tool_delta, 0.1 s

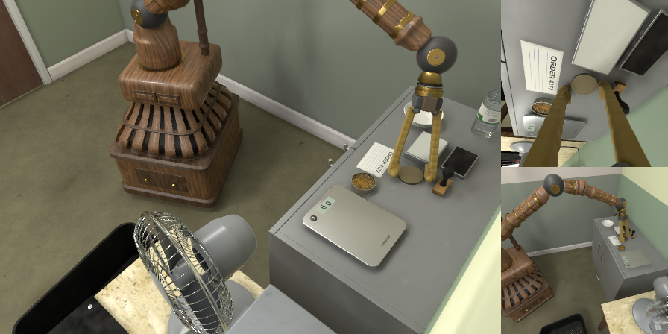R 410 885 789, -9 91 -41, 98 0 -21, 73. Camera 1709, -3 73 68, 100 5 0

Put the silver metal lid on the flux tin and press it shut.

R500499501500500500480
